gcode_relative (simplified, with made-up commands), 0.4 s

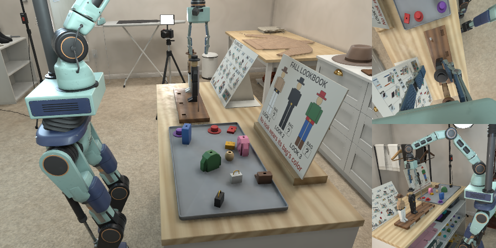R 521 272 299, 0 -5 -100, -100 2 0, 58. Base. Camera 319 -1039 586, 9 89 -45, 99 -11 -2

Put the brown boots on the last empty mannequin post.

G91 G1 X21.4 Y-106.4 Z-6.6 A-3.8 B-0.2 C0.0 S57.6
